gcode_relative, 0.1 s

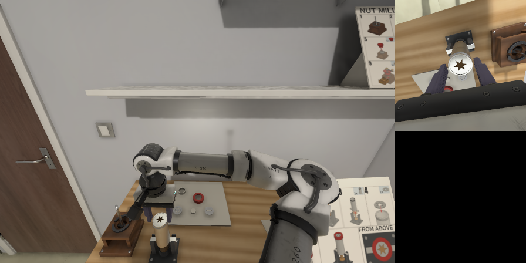R 542 151 187, 0 0 -100, -5 100 0, 54. Base. Camera 262 7 605, 92 7 -38, 8 -100 0

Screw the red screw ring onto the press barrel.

G91 G1 X6.2 Y-2.5 Z7.1 A0.0 B0.0 C0.0 S70.6
